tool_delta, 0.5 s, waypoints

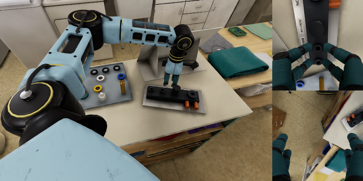R 475 110 132, 0 100 0, -69 0 72, 112, tips 19 -66 131, 19 66 131, -19 66 131, -19 -66 131. L 155 462 414, 0 100 1, -20 1 -98, 20, tips 19 18 131, 19 -18 130, -19 -18 130, -19 18 130. Base. Head 46 52. Camera 598, 0 79 61, 100 0 0

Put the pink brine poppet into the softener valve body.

R501502500500500500500 L309515477499500429504t500502501i500497501m500498501r500502501 B500500500 E500500
